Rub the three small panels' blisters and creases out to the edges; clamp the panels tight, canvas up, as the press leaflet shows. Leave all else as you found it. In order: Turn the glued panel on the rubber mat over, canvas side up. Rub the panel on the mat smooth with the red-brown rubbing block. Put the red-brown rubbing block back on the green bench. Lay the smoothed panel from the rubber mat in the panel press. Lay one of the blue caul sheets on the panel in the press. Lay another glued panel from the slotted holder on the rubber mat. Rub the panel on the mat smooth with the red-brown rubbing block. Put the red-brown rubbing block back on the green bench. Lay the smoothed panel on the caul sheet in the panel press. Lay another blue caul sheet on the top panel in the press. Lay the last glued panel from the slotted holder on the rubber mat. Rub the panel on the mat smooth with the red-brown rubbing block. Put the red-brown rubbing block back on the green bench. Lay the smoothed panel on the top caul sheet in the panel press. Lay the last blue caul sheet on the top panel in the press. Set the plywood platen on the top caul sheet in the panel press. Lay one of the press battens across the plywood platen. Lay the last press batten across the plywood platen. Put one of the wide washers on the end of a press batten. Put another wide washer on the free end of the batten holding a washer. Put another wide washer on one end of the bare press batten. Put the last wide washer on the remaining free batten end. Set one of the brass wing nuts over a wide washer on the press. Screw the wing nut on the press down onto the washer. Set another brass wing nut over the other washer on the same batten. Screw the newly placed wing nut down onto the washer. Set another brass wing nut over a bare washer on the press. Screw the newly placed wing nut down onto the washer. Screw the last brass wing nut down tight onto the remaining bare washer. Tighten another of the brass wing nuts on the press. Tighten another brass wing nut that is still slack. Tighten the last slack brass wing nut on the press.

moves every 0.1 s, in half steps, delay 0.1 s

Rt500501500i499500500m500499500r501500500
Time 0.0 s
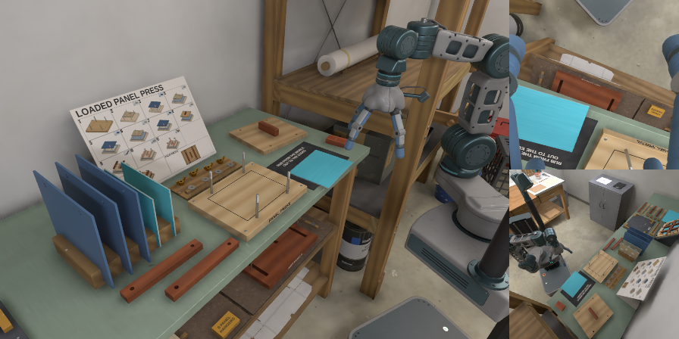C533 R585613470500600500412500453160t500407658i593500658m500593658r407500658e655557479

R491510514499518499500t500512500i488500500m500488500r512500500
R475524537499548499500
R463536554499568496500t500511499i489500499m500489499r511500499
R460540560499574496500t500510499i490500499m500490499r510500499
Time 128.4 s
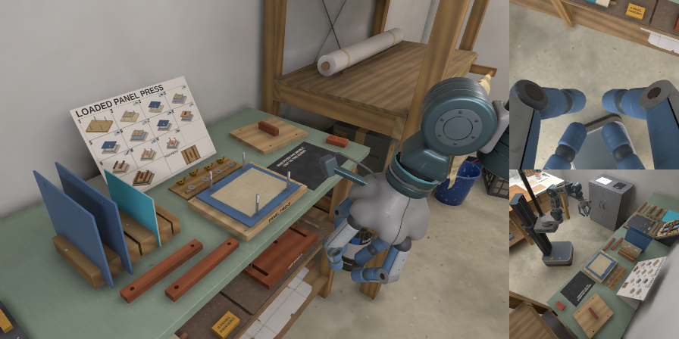C533 R535601345474596510589520541029t500476657i524500657m500524657r476500657e616557313

B531500491
B537500488
B543499487
B549499485
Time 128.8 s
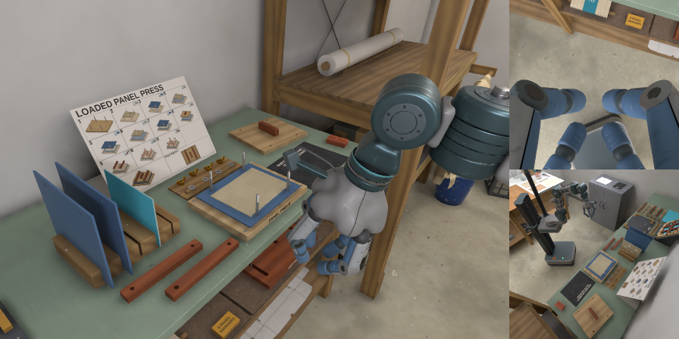C533 R520601350475596511591519538029t500476657i524500657m500524657r476500657e601557315

B554499485
B558499484
B562499482
B565499481
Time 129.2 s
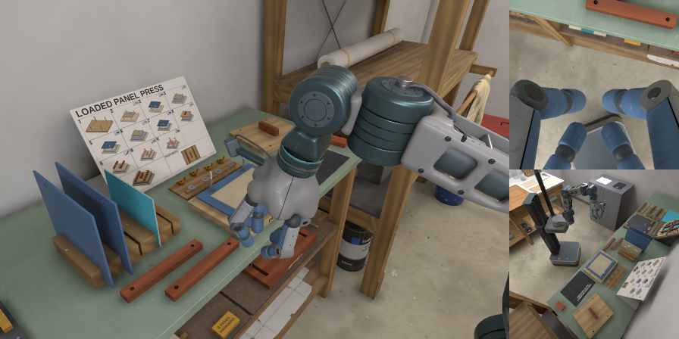C533 R497601358475596512592519533029t500476657i524500657m500524657r476500657e576557320

B568499481
B570499480
B571499479
B571498479
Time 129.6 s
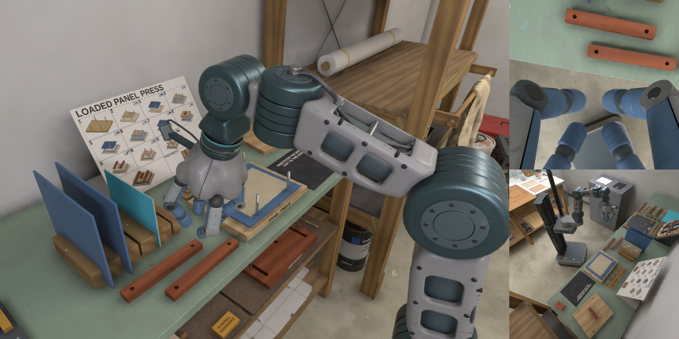C533 R473601368476596514594519528029t500476657i524500657m500524657r476500657e553557325

B570498479
B568499481
B566499483
B564499481
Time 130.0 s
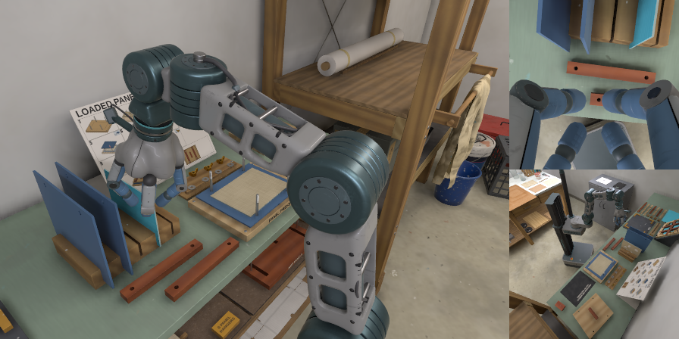C533 R447601382477596515596519522029t500476657i524500657m500524657r476500657e524557333

B561499481
B556499484
B551499486
B545499487
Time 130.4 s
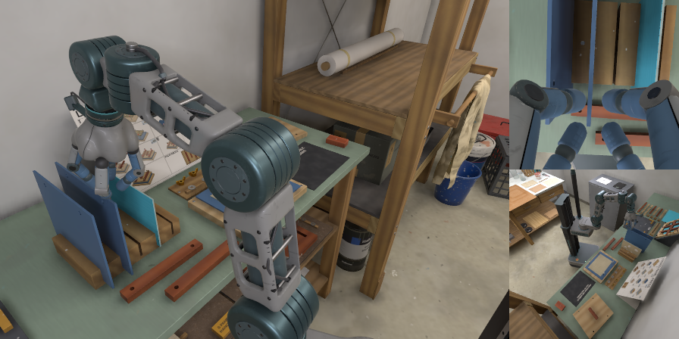C533 R423601396478596516597519516029t500476657i524500657m500524657r476500657e493557344

B539499489
B533499491
B527500494
B520500496
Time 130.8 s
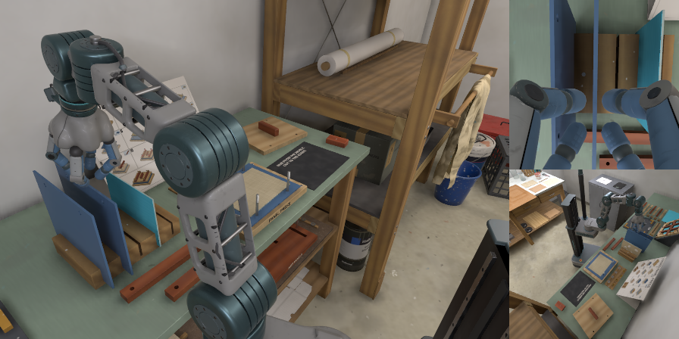C533 R410601404479596517597519513029t500476657i524500657m500524657r476500657e479557350

B513500496
hold
hold
hold
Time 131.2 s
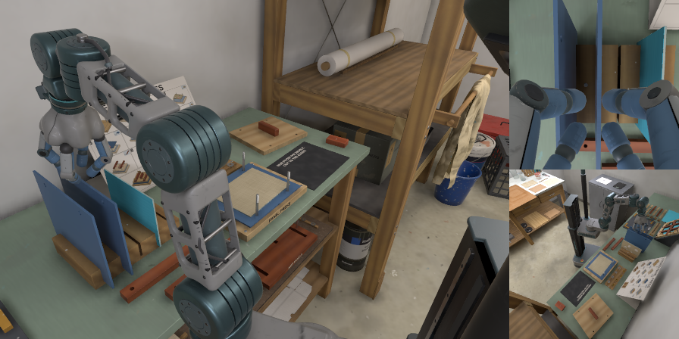C533 R408601405479596517597519513029t500476657i524500657m500524657r476500657e476557351

hold
hold
R500524506
R497546511
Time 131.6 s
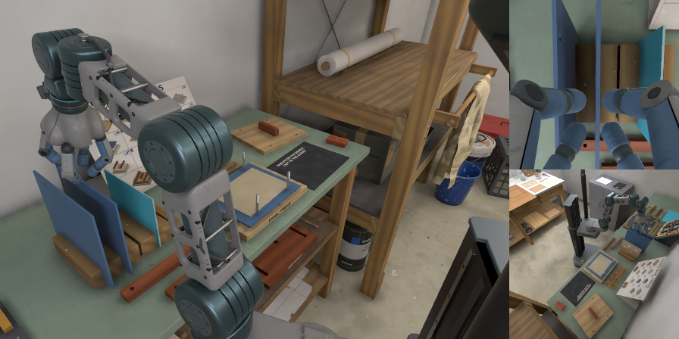C533 R408603406479596517597519513029t500476657i524500657m500524657r476500657e477557352

R493556512
R491552511t500505500i495500500m500495500r505500500
R493538507
R496522504t500505500i495500500m500495500r505500500
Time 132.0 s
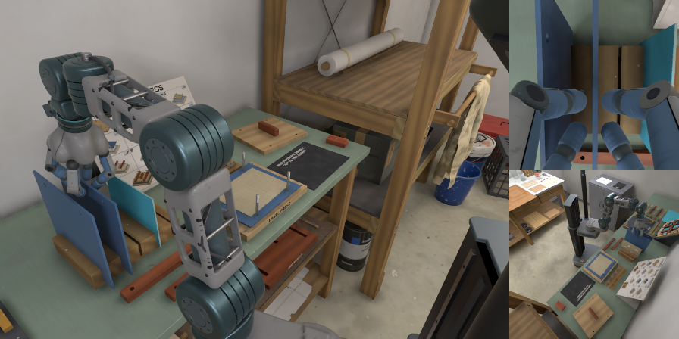C533 R406613408479596517597519513023t500479658i521500658m500521658r479500657e476557353

R499508501t500505500i495500500m500495500r505500500
Rt500505500i495500500m500495500r505500500
Rt500505500i495500500m500495500r505500500
Rt500505500i495500500m500495500r505500500
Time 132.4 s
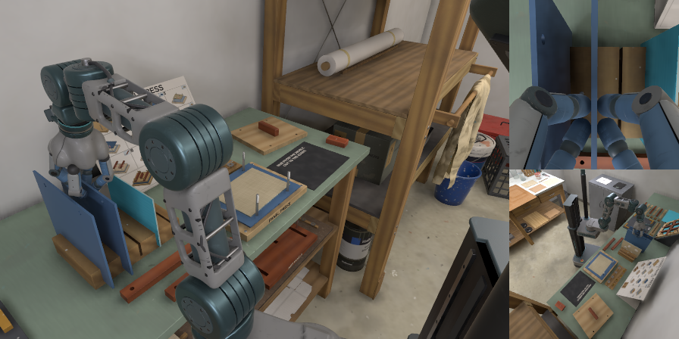C533 R406614408479596517597519513012t500485658i516500658m500516658r484500658e476557353

Rt500500499i499500500m500499500r505500500
Rt500505497i492500496m500492496r508500496
Rt500514491i478500486m500478486r521500487
Rt500522486i467500476m500467476r531500476
Rt500522486i466500475m500466475r533500475
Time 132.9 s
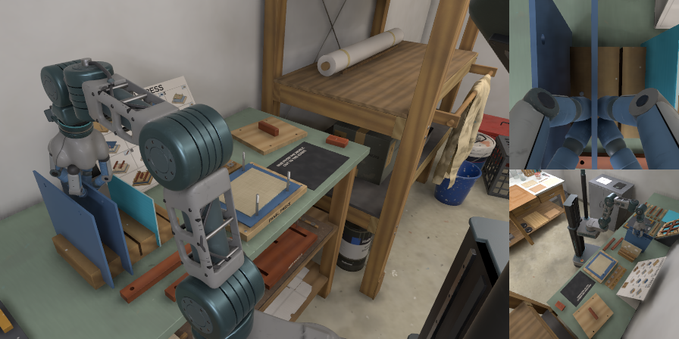C533 R406614408479596517597519513007t500487656i514500657m500514657r487500657e476557353

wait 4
R500496500
hold
hold
R501498499
hold
hold
R500468500
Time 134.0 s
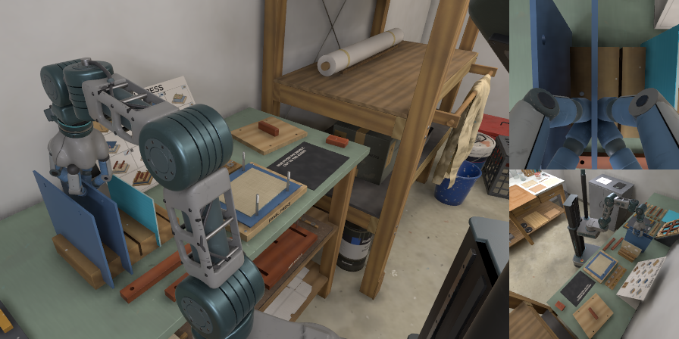C533 R406614408479596517597519513006t500488655i513500656m500513656r488500656e476557353

R500438500
R501424499
R507428493
R531450471
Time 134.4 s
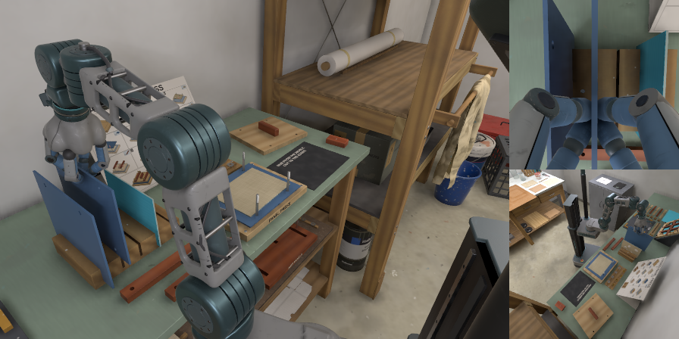C533 R406604408479596517597519513006t500488655i513500656m500513656r488500656e475558354

R560472450t500520488m501467476
R581488435
R584492432
R574486442500498500500
